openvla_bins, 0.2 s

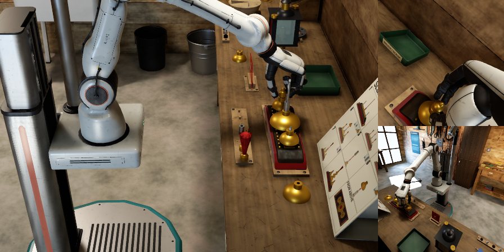R 317 -117 1778, 1 80 60, 97 -16 19, 29, tips 21 41 177, 34 92 178, 9 92 178, -14 57 94, -30 56 85. Base. Camera 1040, -1 -82 -57

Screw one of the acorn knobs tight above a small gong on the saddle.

128 128 128 126 103 110 55 128 128 128 128 128 128 128 128 128 128 128 128 128 128 128 128 128 128
